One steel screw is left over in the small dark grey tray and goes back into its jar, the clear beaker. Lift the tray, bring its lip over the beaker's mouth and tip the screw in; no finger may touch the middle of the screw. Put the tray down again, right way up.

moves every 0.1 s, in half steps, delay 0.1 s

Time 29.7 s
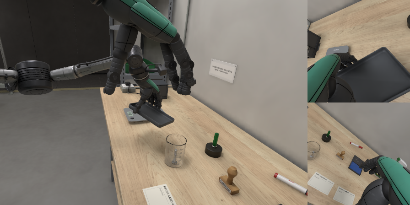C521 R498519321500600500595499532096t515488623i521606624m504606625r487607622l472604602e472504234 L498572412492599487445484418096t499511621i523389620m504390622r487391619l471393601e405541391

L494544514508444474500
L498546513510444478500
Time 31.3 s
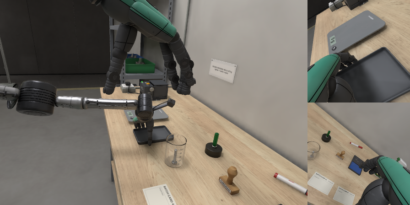C521 R498519321501600500595499532096t515488623i521606624m504606625r487607622l472604602e472504234 L501605421519598507529501404096t499511621i523389620m504390622r487390619l471393601e415552377

Lt501476505i499509503m500508502r500508502l500501501
Lt500492502i500503501m500503500r500503501l500501500
Lt500500499i500499500m500499500r500499500l500499500
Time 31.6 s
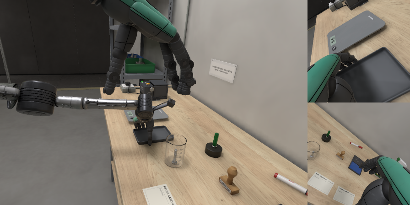C521 R498519321501600500595499532096t515488623i521606624m504606625r487607622l472604602e472504234 L501605421519598507529502404096t499511621i523389620m504390622r487390619l471393601e415552377

Lt500501499i500499499m500498499r500498499l500498499
Lt500501499i500498498r500498498l500497498
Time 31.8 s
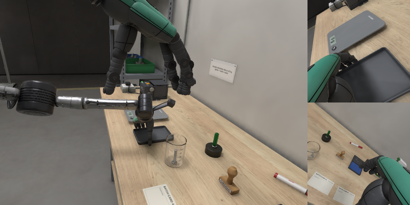C521 R498519321501600500595499532096t515488623i521606624m504606625r487607622l472604602e472504234 L501605421519598507529501404096t500513620i523389620m504389622r487390619l471393601e415552377

Lt500502499i500497498m500497498r500497498l500497498
L499498501t502506497i500493496m500493496r500494496l500495496
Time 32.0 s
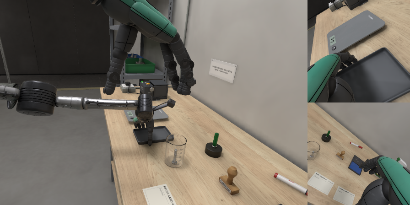C521 R498519321501600500595499532096t515488623i521606624m504606625r487607622l472604602e472504234 L501605421519598507529501404096t500514619i523387619m504388621r487389618l471392600e415552377

L499484501t506513495i499488492m500488492r500489493l500490491
L497464500t510514494r501490494l500492493
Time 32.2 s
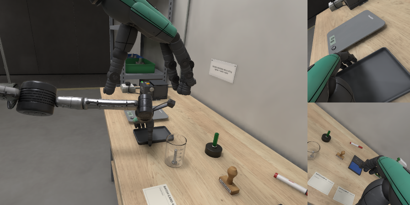C521 R498519321501600500595499532096t515488623i521606624m504606625r487607622l472604602e472504234 L500605421519598507529501404096t500515618i523385617m504386619r487386617l471390598e415552377

L494440500t509510496i498495497m500495497e490482522
L487424501t510505498i499500501l499496496e486478529
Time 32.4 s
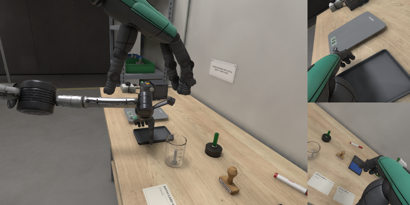C521 R498519321500600500595499532096t515488623i521606624m504606625r487607622l472604602e472504234 L500600421519598507529501404096t507527614i522376611m504377613r487378611l472384593e413550380

L473414500t505501500i499502502l499497497e475480536
L460416501t508501499
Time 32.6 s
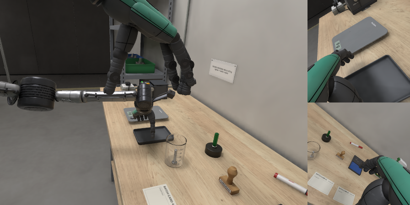C521 R498519321500600500595499532096t515488623i521606624m504606625r487607622l472604602e472504234 L499594421519598507529501404096t511530614i521376612m504376614r487376611l471383592e413549381

L456418502t499499499
L457426501t500500499
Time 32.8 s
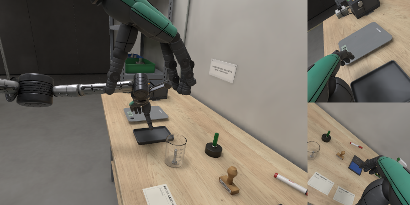C521 R498519321500600500595499532096t515488623i521606624m504606625r487607622l472604602e472504234 L494583421519598507529501404096t516530613i521377613m504377614r488376611l471382591e407547387

L473452500l500499499
hold
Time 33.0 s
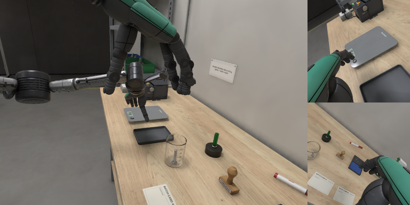C521 R498519321500600500595499532096t515488623i521606624m504606625r487607622l472604602e472504234 L491577421520598507529501404096t514530613i521377613m504377614r488376611l471381591e405546389

L500500500
hold
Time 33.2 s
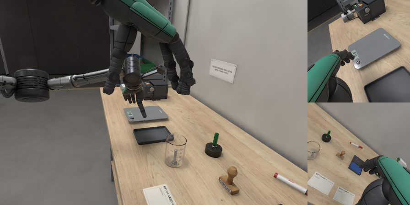C521 R498519321501600500595499532096t515488623i521606624m504606625r487607622l472604602e472504234 L490575421519598507529501404096t515530613i521377613m504377614r488376611l471381590e404546389

hold
hold
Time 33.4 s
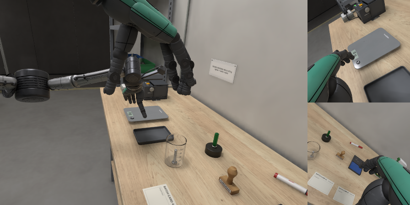C521 R499519321500600500595499532096t515488623i521606624m504606625r487607622l472604602e472504234 L490575421519598507529501404096t515530613i521377613m504377614r488376611l471381590e405546389

L497498500
hold
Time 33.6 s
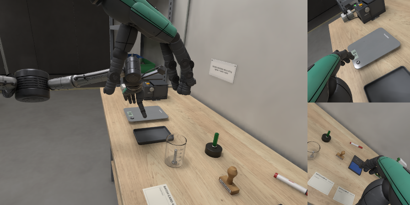C521 R498519321501600500595499532096t515488623i521606624m504606625r487607622l472604602e472504234 L490575421519598507529501404096t515530613i521377613m504377614r488376611l471381590e405546389

L499500501
hold
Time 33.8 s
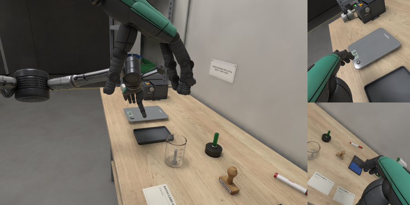C521 R498519321501600500595499532096t515488623i521606624m504606625r487607622l472604602e472504234 L490575421519598507529501404096t515530613i521377613m504377614r488376611l471381590e404546390

hold
hold
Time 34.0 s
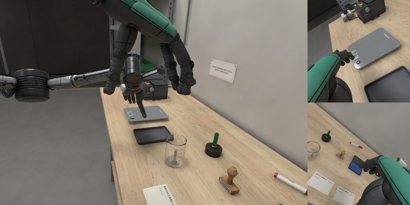C521 R498519321501600500595499532096t515488623i521606624m504606625r487607622l472604602e472504234 L490575421519598507529501404096t515530613i521377613m504377614r488376611l471381590e404546390

hold
hold
